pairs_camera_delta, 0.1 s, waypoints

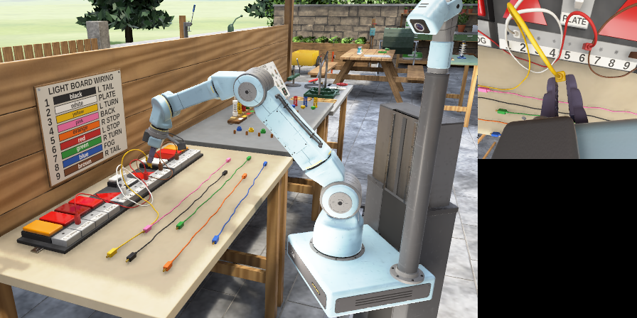R -301 -1 1456, -33 89 32, -1 -34 94, 12. Base. Camera 1460, 0 -94 -33

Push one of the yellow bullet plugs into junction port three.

position x=-38 y=+23 z=-29 rotation rx=+2.1 ry=+7.9 rz=+16.6 grip=-12 | base forward=+0 left=+0 turn_left=+0.0
